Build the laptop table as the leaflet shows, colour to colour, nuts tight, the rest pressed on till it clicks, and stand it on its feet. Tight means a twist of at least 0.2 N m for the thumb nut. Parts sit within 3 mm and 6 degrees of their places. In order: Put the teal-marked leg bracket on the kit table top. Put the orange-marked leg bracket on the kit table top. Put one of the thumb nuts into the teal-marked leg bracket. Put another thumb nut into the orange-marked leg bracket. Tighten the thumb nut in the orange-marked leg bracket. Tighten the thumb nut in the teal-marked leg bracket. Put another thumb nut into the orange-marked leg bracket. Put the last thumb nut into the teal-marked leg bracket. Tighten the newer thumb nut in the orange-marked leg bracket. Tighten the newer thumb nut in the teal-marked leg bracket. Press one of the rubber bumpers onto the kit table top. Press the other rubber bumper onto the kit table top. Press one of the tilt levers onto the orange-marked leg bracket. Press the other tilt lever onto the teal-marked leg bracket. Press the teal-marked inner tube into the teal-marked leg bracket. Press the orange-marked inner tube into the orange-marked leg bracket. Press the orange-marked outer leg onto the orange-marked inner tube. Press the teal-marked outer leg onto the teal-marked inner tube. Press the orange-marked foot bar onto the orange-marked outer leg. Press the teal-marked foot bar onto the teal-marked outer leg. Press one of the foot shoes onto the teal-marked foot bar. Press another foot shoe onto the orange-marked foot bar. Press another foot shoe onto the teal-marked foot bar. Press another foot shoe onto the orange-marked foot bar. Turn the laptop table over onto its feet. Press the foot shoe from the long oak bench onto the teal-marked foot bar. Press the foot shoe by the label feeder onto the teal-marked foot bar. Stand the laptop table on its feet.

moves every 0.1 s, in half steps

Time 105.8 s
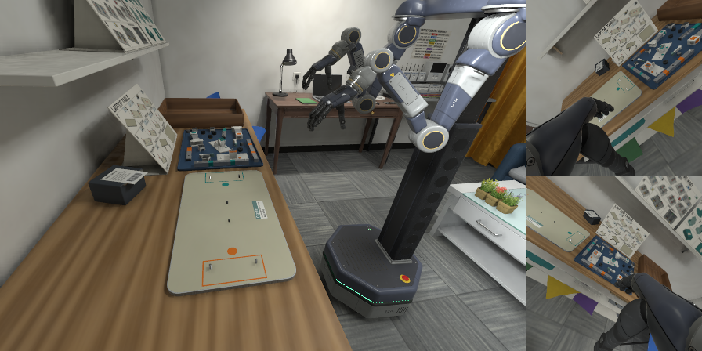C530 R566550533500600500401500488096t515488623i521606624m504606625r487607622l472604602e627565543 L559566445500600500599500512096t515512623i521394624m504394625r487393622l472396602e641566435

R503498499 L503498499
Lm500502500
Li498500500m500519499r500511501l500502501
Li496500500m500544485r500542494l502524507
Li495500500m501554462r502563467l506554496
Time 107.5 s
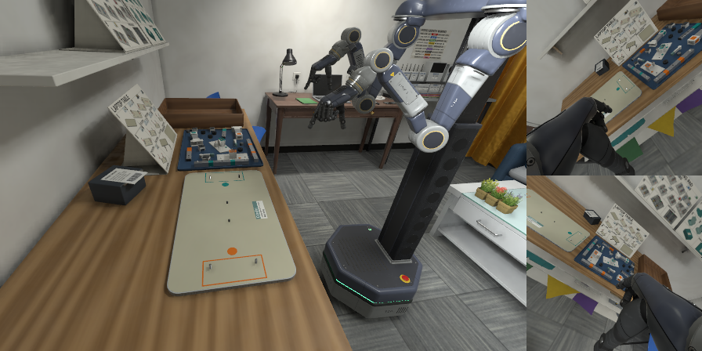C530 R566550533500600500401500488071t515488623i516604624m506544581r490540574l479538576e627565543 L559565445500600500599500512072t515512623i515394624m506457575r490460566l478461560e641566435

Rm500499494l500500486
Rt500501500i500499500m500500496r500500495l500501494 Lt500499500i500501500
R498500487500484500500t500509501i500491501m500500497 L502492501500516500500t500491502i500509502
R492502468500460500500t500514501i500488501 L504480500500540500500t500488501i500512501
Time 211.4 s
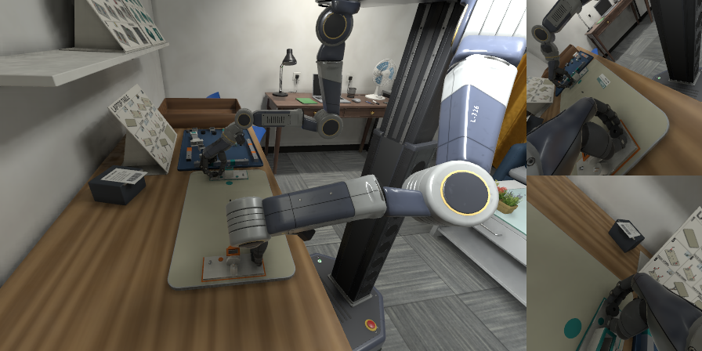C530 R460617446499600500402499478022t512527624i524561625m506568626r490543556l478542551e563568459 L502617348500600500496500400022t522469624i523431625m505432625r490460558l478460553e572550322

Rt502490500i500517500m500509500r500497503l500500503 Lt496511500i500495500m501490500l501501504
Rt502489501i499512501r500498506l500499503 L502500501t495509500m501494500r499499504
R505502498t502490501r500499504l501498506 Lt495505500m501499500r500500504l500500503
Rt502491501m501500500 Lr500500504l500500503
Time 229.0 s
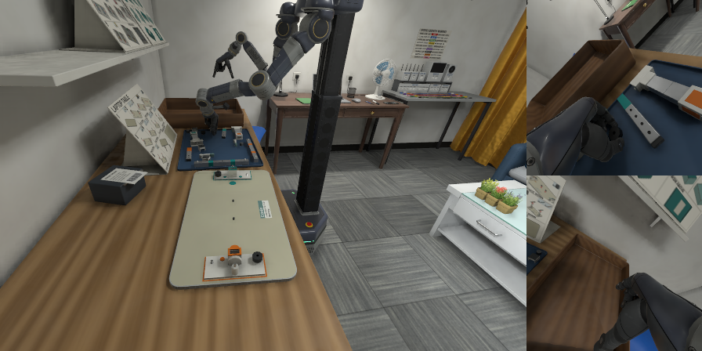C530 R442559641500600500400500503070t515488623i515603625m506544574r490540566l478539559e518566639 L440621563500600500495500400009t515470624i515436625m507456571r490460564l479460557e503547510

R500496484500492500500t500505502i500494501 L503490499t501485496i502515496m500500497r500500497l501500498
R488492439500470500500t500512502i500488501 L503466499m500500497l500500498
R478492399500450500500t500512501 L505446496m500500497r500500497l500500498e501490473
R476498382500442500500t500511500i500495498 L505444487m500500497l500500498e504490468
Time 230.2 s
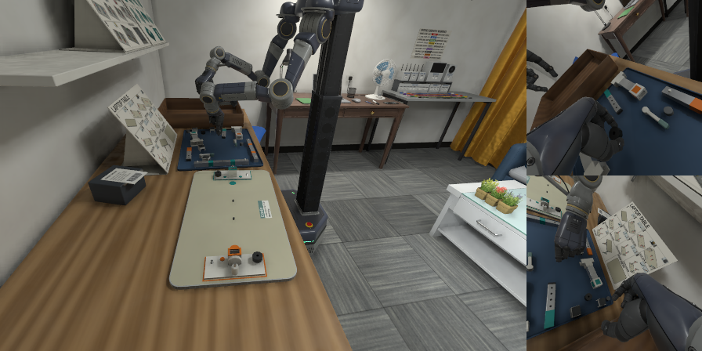C530 R428581577500600501447501415026t515517625i516572625m506544574r490540566l478539559e501561636 L453608530499600501495501400009t515469624i515436625m507455563r490458556l478458551e522550489

R485600428497464501500t500504500i499499500m501500500r500499500l501500500 L507500492498500499500
R488604436497466501500t500505500m500500501r500500501
R490604449499472502500t500504500i500498500m499500500r500500501 L501498503
R492590468498482503500t500501500i500501500m499500500
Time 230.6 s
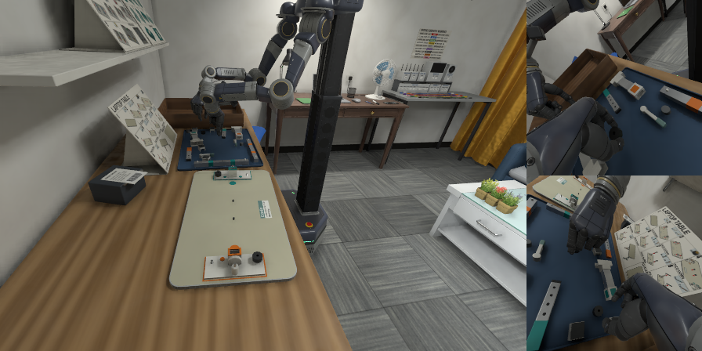C530 R425602565501600501467501406020t515522624i515570625m506543574r490540566l479539559e495558631 L453608530500600500495500400009t515469624i515436625m507455563r490458556l478458551e522550489

R499568486498492503500
R502536497499498502500
hold
hold
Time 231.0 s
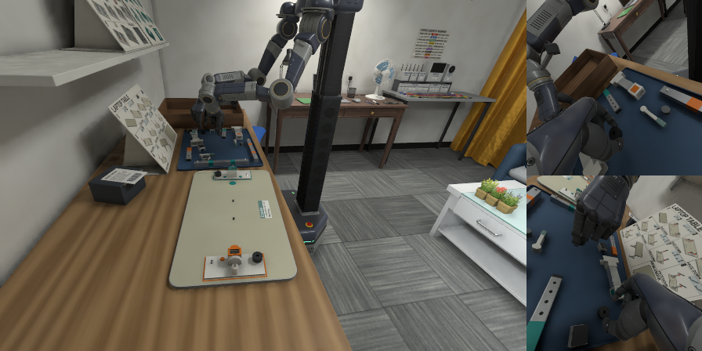C530 R425611562500600500471500404020t515522624i515571625m506543574r490540566l479539559e495558629 L453608530500600500495500400009t515469624i515436625m507455563r490458556l478458551e522550489

hold
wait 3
R503498504
hold
L501498503
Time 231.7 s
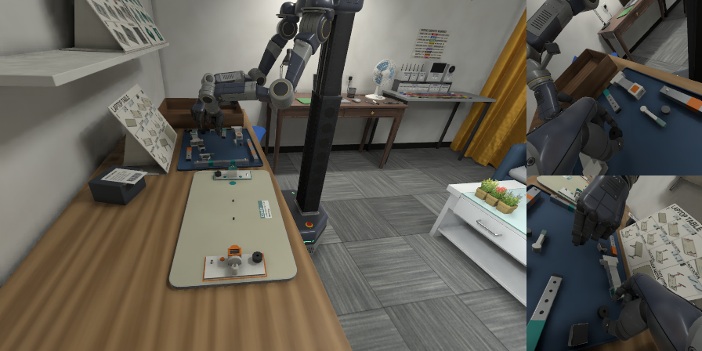C530 R425611563500600500471500404020t515522624i515571625m506543574r490540566l479539559e495558630 L453608530500600500495500400009t515469624i515436625m507455563r490458556l478458551e522550489

hold
hold
R502512501500502500500
R500526500
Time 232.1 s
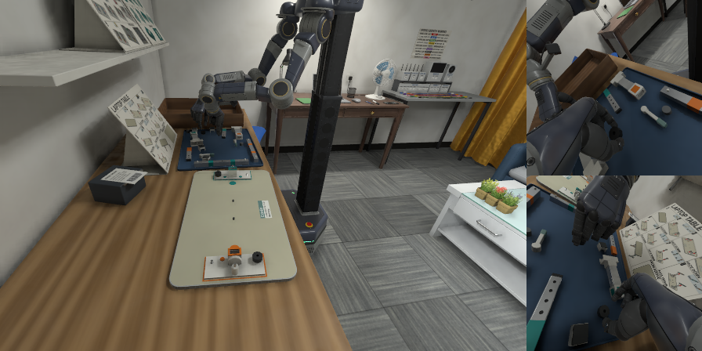C530 R425612563500600500470500405020t515522624i515571625m506543574r490540566l479539559e495558629 L453608530500600500495500400009t515469624i515436625m507455563r490458556l478458551e522550489

R502528501500502500500
R502524501
R503526502
R502524501t500504500i500496500
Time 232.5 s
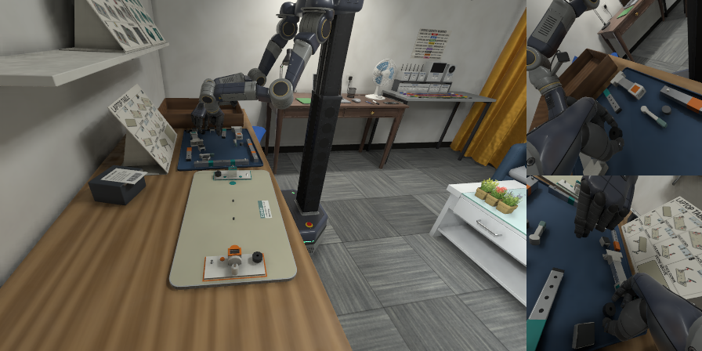C530 R425619563500600500469500405020t515522624i515571625m506543574r490540566l479539559e495558628 L452608530500600500495500400009t515469624i515436625m507455563r490458556l478458551e522550489

R502512501t500505500i500495500
R502502501t500505500i500495500
Rt500505500i500494500
Rt500504500i500494500
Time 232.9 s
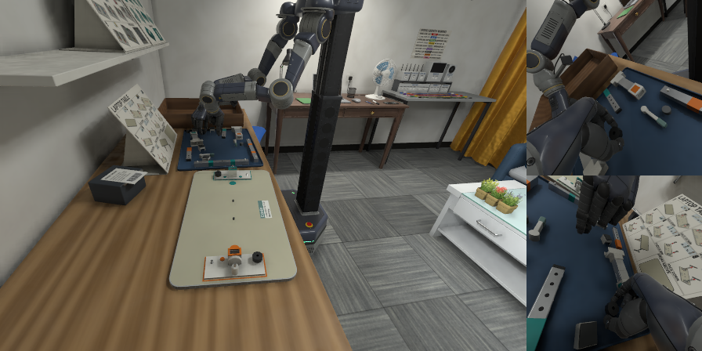C530 R425620563500600500469500405012t515528625i515566626m506543574r490540566l479539559e495558628 L453608530500600500495500400009t515469624i515436625m507455563r490458556l478458551e522550489

Rt500502500i500499500
Rt500506498i501493498m500500499r500500499
Rt501512496i502487496m501500497r500500497l500500498
R502494501t501517495i502482494 L503494499500496500500
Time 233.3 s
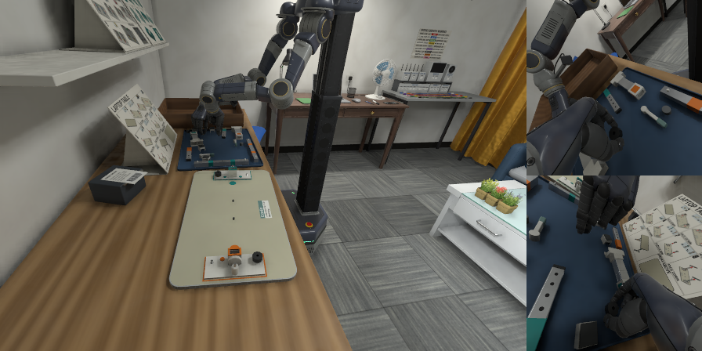C530 R425620563500600500469500405010t516529624i516564626m506544573r490540565l479539559e495558628 L453608530500600500495500400009t515469624i515436625m507455563r490458556l478458551e522550489

R502464501m500500497r500500497l501500497 L503474499500476500500
R502436501500498500500t501517495m500500497r500500497 L503452499500456500500
R504428505500486500500m500500497r500500497l501500498 L504444497500448500500
R505432512500472500500m500500497r500500497l500500498 L504448493500446500500
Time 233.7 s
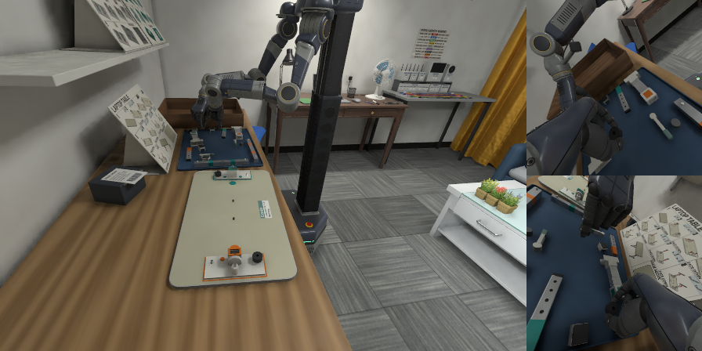C530 R425611563500600500471500404009t516530624i515564625m506544569r490540562l480539556e495558630 L453601530500600500518500402009t515469624i515436625m507455563r490458556l478458551e530554489

R509444530500456500500 L500454491500446500500e541516504
R511458543498448499500m500500497r500500497l500500498 L501460489500446500500
R509476530498464499500 L502466488500446500500
Rm500500497r500501498l500501498 L502470488500446500500
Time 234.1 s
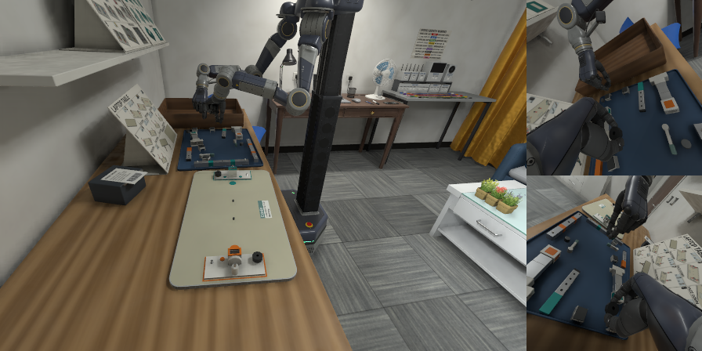C530 R426600569499600499504499400009t516530624i515564625m507544566r491540558l479539553e489554632 L453590527500600500561500421009t515469624i515436625m507455563r490458556l478458551e540558492

L503474486500446500500
L503480481498446499500
Rm500501499r499501499l500501499 L503486481498446499500
L503492483500446500500
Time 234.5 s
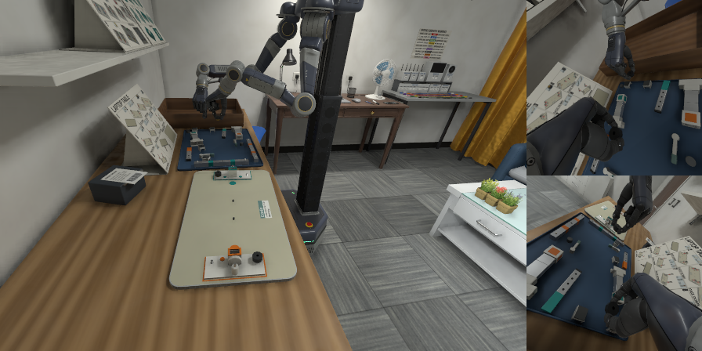C530 R427600570500600500505500400009t516530624i515564625m507544564r491541557l479540552e489554632 L453586523500600500586500448009t515469624i515436625m507455563r490458556l478458551e546563500

L503496483500446500500
Rt500516495r500502499l500501499 L503500481500446500500e514512533
L503506483498446499500
R502498501 L503512483498446499500
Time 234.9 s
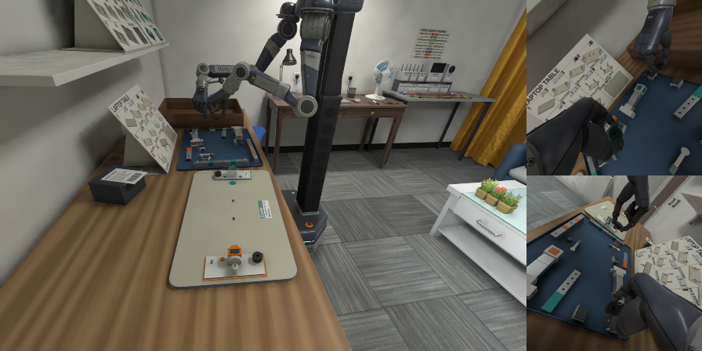C530 R427600570500600500505500400009t515530624i515564625m507545563r490543556l478542551e489554632 L453586518500600500600500494009t515469624i515436625m507455563r490458556l478458551e550566508

L504516484500446500500
L503518486499450502500
L503512490497470501500
L502504497498490499500
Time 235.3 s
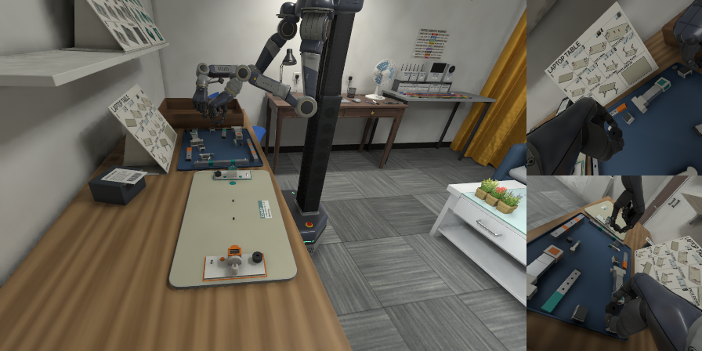C530 R426600570500600500505500400009t515530624i515564625m507545563r490543556l478542551e489554632 L453590515500600500596500527009t515469624i515436625m507455563r490458556l478458551e551567515

hold
hold
hold
B500503499
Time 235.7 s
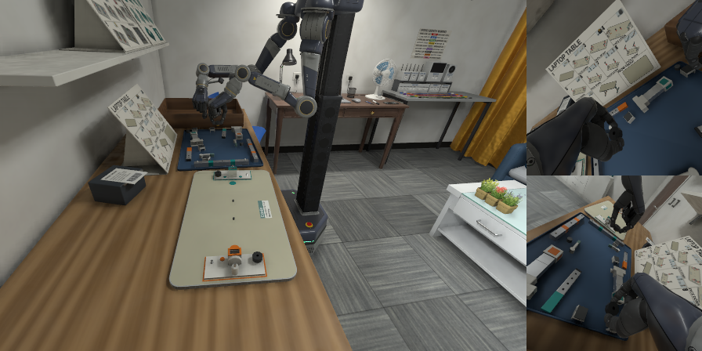C530 R426600570500600500505500400009t515530624i515564625m507545563r490543556l478542551e489554632 L453590515500600500596500528009t515469624i515436625m507455563r490458556l478458551e551567514

B499508498
B498513498
B497518497
B497524495
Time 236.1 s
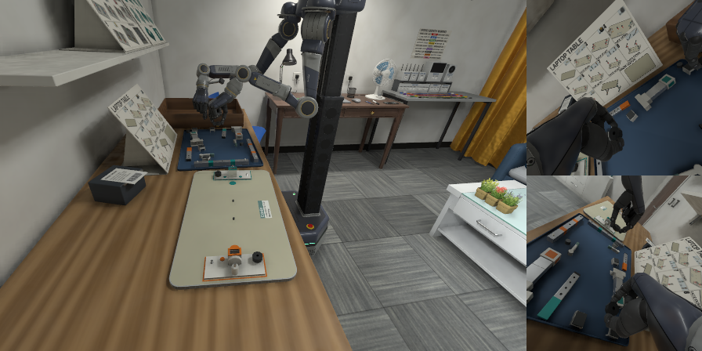C530 R428600566500600499504499400009t515530624i515564625m507545563r490543556l478542551e491554627 L454590511500600500596500527009t515469624i515436625m507455563r490458556l478458551e552567509

B496529494
B495533493
B495537492
B495542491
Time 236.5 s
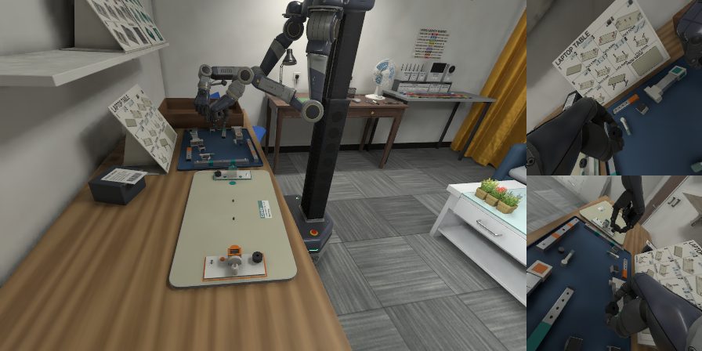C530 R432600555500600499502499400009t515530624i515564625m507545563r490543556l478542551e497554615 L458590499500600500597500525009t515469624i515436625m507455563r490458556l478458551e555567495

B494546491
B493550490
B493554489
B493557489
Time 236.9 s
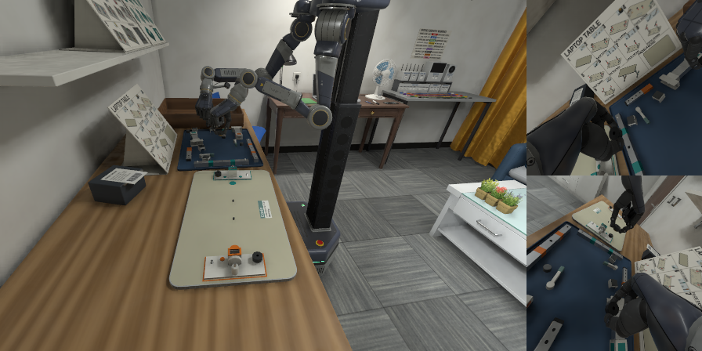C530 R437600540500600499499499400009t515530624i515564625m507545563r490543556l478542551e505554596 L461590484500600500597500523009t515469624i515436625m507455563r490458556l478458551e559567474

B492560488
B492562487
B492564487
B491566487
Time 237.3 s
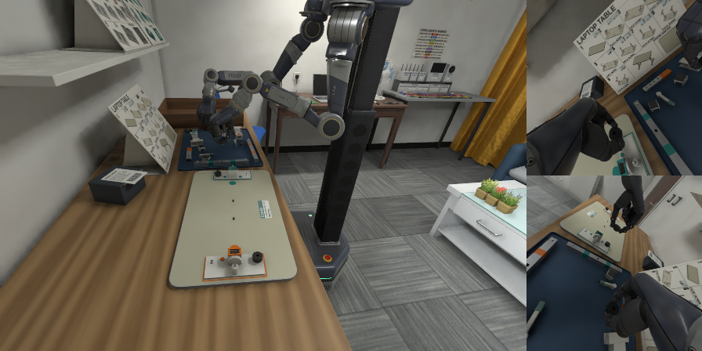C530 R444600518500600499496499400009t515530624i515564625m507545563r490543556l478542551e513554571 L466590461500600500598500519009t515469624i515436625m507455563r490458556l478458551e563567448

B491567486
B491568486
B491568486
B491568486
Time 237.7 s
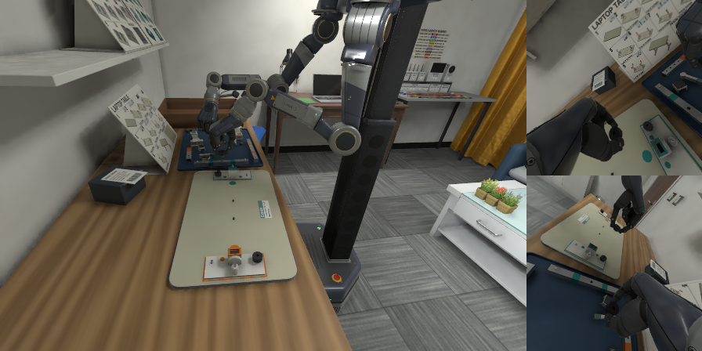C530 R451600494500600500491500400009t515530624i515564625m507545563r490543556l478542551e522554544 L470590436500600500599500515009t515469624i515436625m507455563r490458556l478458551e567567418

B492568487
B492567487
B492566486
B492564487
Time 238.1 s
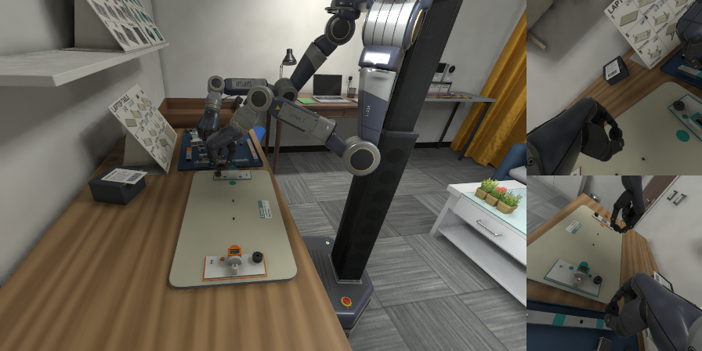C530 R456600467500600500486500401009t515530624i515564625m507545563r490543556l478542551e529554517 L473590408500600500600500510009t515469624i515436625m507455563r490458556l478458551e569567389

L503498502 B492562488
B492559488
B492557488
B493554489
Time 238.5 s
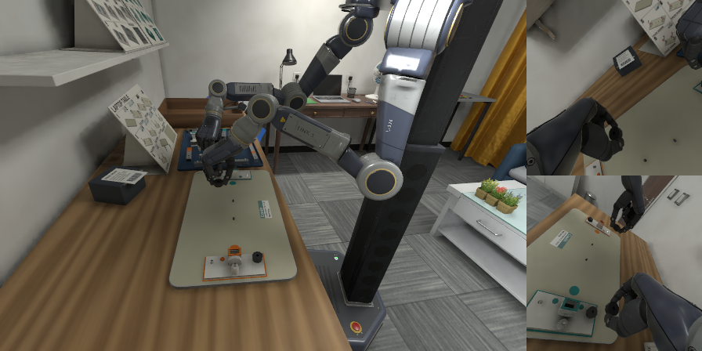C530 R460600445500600500483500402009t515530624i515564625m507545563r490543556l478542551e535554492 L475590386500600500600500506009t515469624i515436625m507455563r490458556l478458551e570567363

B494550490
B494546491
B494542491
B495538492
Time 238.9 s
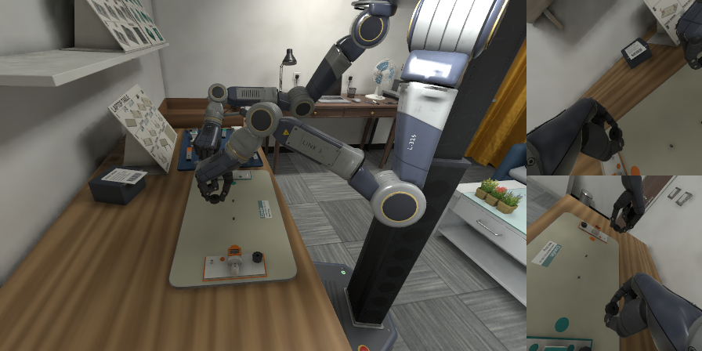C530 R462600429500600500480500402009t515530624i515564625m507545563r490543556l478542551e539554472 L475590370500600500600500504009t515469624i515436625m507455563r490458556l478458551e569567343

B495533493
B496528494
B497524495
B498519496
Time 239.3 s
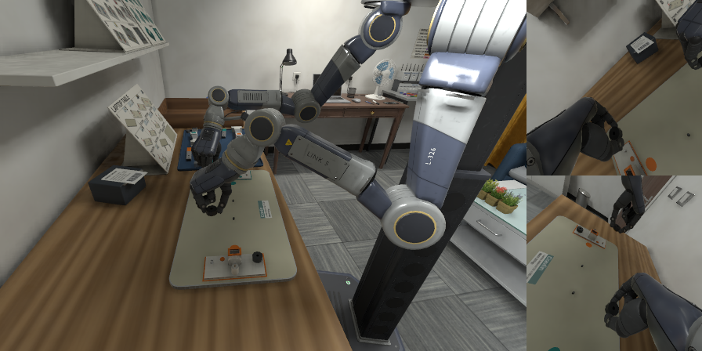C530 R464600417500600500478500402009t515530624i515564625m507545563r490543556l478542551e541554460 L475590357500600500600500501009t515469624i515436625m507455563r490458556l478458551e569567330

B498513497
B499508499
hold
hold
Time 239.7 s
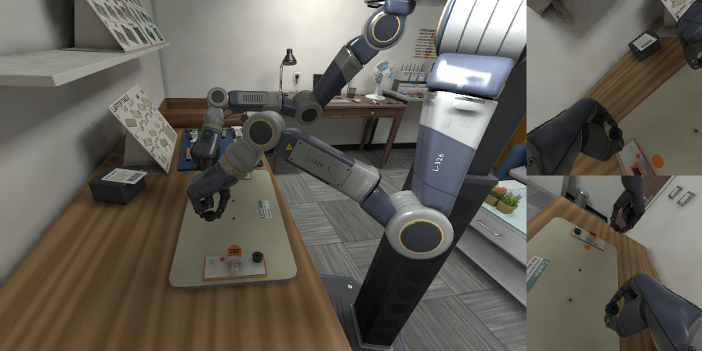C530 R464600413500600500477500403009t515530624i515564625m507545563r490543556l478542551e541554457 L475590353500600500600500501009t515469624i515436625m507455563r490458556l478458551e569567326

R506498506500496500500 L502498501500496500500
R518494521500476500500 L503494490500474500500
R532490541500456500500 L504494477500450500500
R538492551500448500500 L504510472499440502500
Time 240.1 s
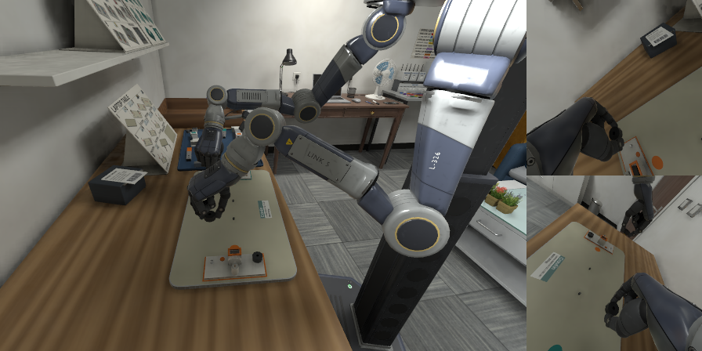C530 R468599419500600500495500400009t515530624i515564625m507545563r490543556l478542551e540553459 L475589352500600500598499521009t515469624i515436625m507455563r490458556l478458551e568567326

R542496553500446500500 L503534474499438502500
R542500556500446500500 L505566475500440500500
R541506557500446500500 L505588478500446500500
R542512556501444498500 L503590486500464500500
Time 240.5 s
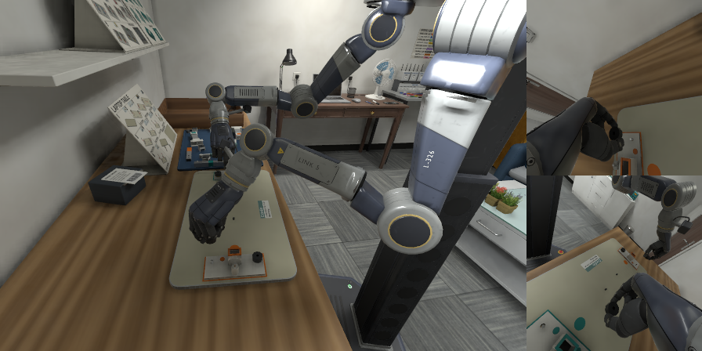C530 R477600431499600499536500407009t515530624i515564625m507545563r490543556l478542551e539550463 L476603346500600500579500561009t515469624i515436625m507455563r490458556l478458551e567568328

R542514556501444498500 L502574492500482500500
R543516554501446498500 L502542497500492500500
R543520554501446498500 L503512499
R542524553501446498500
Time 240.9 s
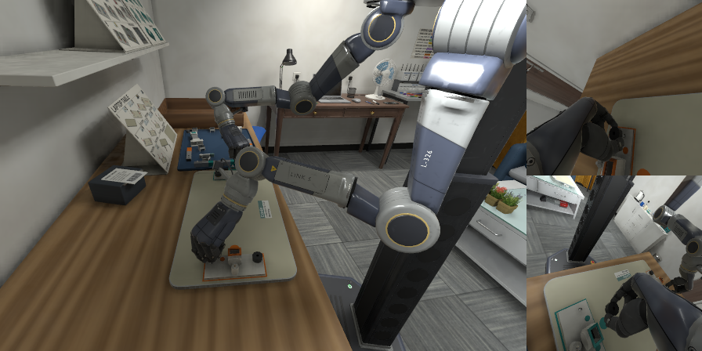C530 R486604443500600499571499430009t515530624i515564625m507545563r490543556l478542551e538548467 L476613345500600500573500568009t515469624i515436625m507455563r490458556l478458551e567568329

R537528548502450501500
R525538530502466501500
R512544511501484498500
R505528503
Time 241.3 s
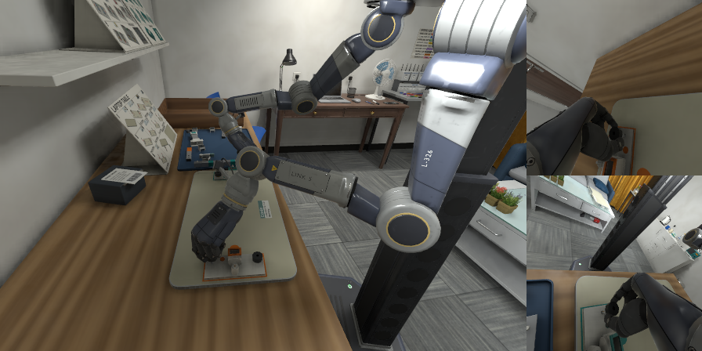C530 R491612450500600500587500451009t515530624i515564625m507545563r490543556l478542551e539548468 L476613345500600500573500568009t515469624i515436625m507455563r490458556l478458551e567568329

hold
hold
hold
hold
hold
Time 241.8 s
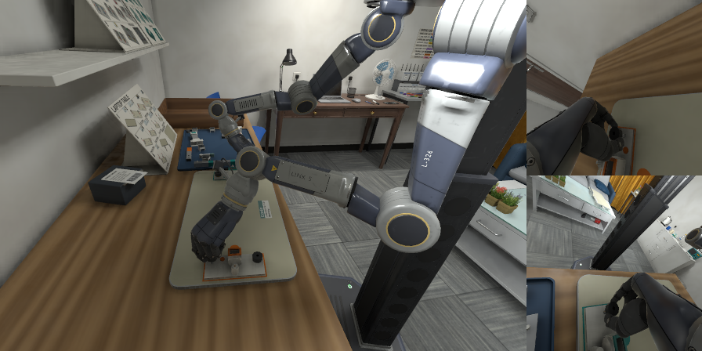C530 R491613450501600500587499451009t515530624i515564625m507545563r490543556l478542551e539548468 L476613345500600500573500568009t515469624i515436625m507455563r490458556l478458551e567568329

R499500497
hold
hold
hold
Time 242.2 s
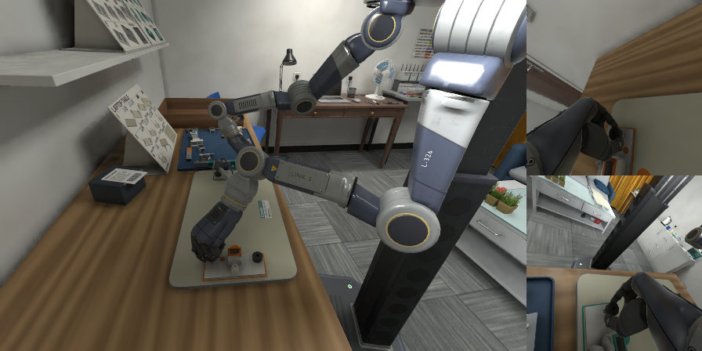C530 R491613450501600500587499451009t515530624i515564625m507545563r490543556l478542551e538548467 L476613345500600500573500568009t515469624i515436625m507455563r490458556l478458551e567568329

R502502501 L501504503498500503500
R499506502 L499508506495500504500e493498492
R499506502 L500508504
R500506500 L500506500
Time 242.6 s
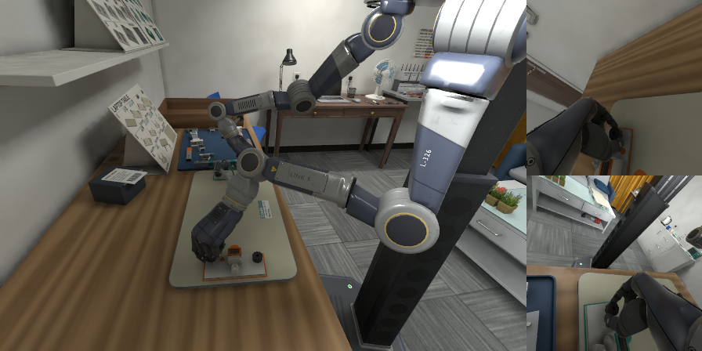C530 R490614450501600500587499451009t515530624i515564625m507545563r490543556l478542551e538547467 L475614346498600498573502568009t515469624i515436625m507455563r490458556l478458551e566567328

R501508498 L503508499
R503506499 L503506499
R504506500 L503506499
R504508500 L503506499
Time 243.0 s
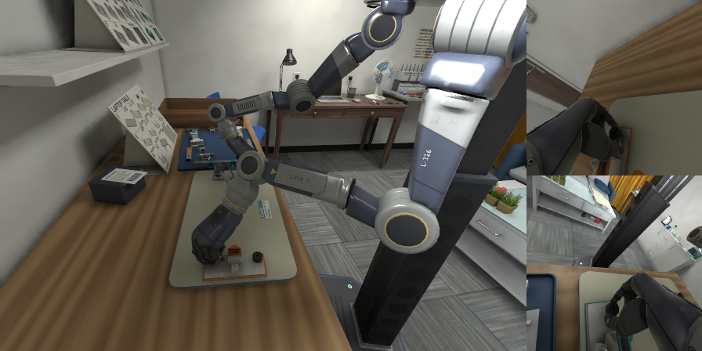C530 R490616450500600500587500451009t515530624i515564625m507545563r490543556l478542551e537547467 L475616346499600498573502568009t515469624i515436625m507455563r490458556l478458551e566567328

R503508499
Lt501485495r500499500
hold
hold
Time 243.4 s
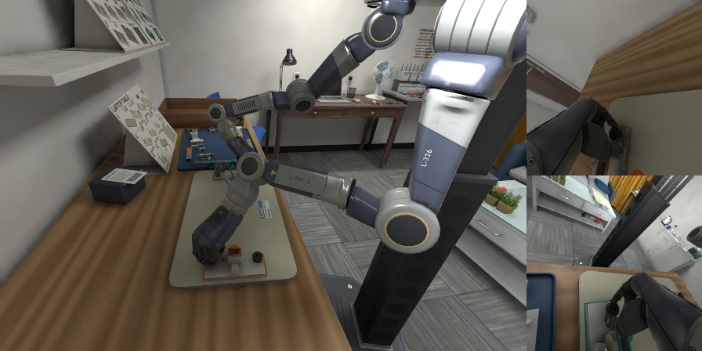C530 R490616450500600500587500451009t515530624i515563625m507545563r490543556l478542551e537547466 L475617346498600498573502568009t515469624i515436625m507455563r490458556l478458551e567567328

R503500502
R503492502
R504488500
R503484499
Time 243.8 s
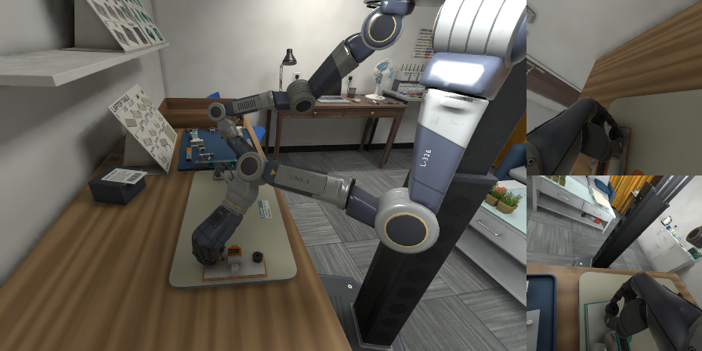C530 R490615450501600500587499451009t515530624i515563625m507545563r490543556l478542551e537547467 L475617346499600498573502568009t515470624i515436625m507455563r490457556l478458551e567568328

R503488499
hold
hold
hold
R505502498499500502500
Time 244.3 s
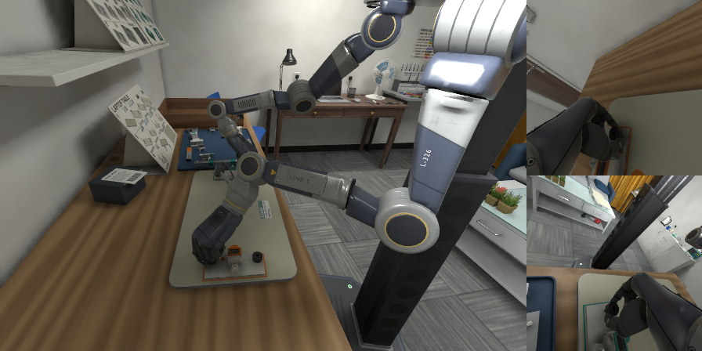C530 R490613450501600500587499451009t515530624i515563625m507545563r490543556l478542551e538548467 L475617346499600498573502568009t515470624i515436625m507455563r490457556l478458551e567568328

R507506499
R504508500
R502506501t502516495
R503506499
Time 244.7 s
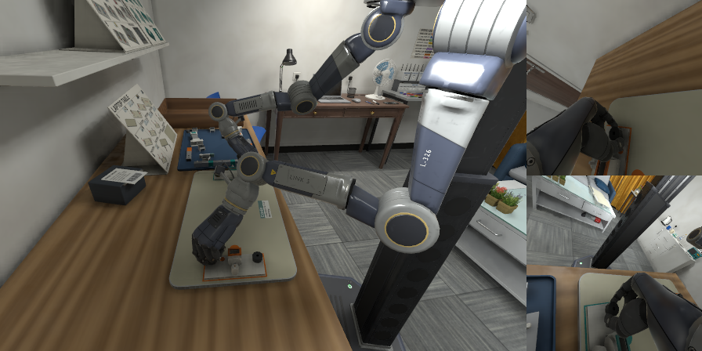C530 R491615451500600499587500451009t515530624i515563625m507545563r490543556l478542551e538548467 L475617346499600498573502568009t515470624i515436625m507455563r490457556l478458551e567568328

R503506499
R503506499
R501506498
R503504499
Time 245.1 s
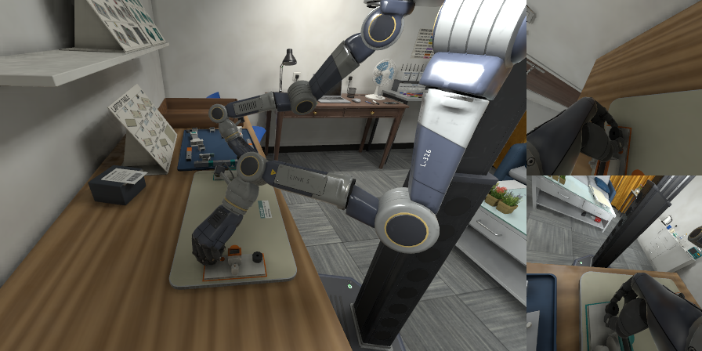C530 R491617451500600500587500451009t516529624i515563625m507545563r490543556l478542551e538548467 L475617346499600498573502568009t515470624i515436625m507455563r490457556l478458551e567568328

hold
hold
R504500497500530500500 L504502497503530499500t500486496
R504500497500560500500t500514496i502486495e532518516 L505502498504560497500t500487496i502514495
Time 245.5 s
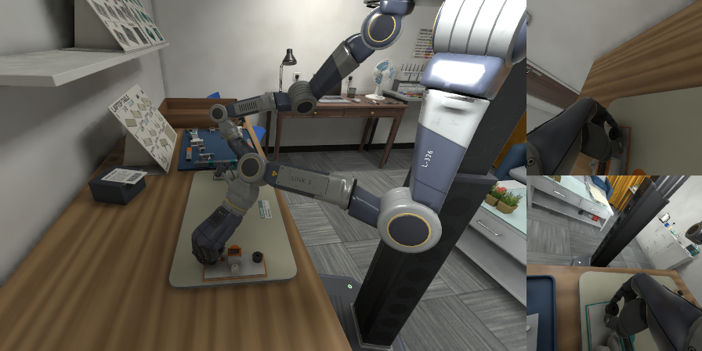C530 R491617451500600500582500443009t516529624i515563625m507545563r490543556l478542551e540549467 L475617346499600499579501561009t515470624i515436625m507455563r490457556l478458551e570568330

R504500497500570500500t500513497i502488496 L506500497501570498500t500489497i502512496
R504500497502572501500 L506502497501572498500i502512496
R503500499502572501500t502513497 L505502496500572500500t499488497i502514496
R501500498500572500500i502489497 L503500495501572503500t500486496i503517495
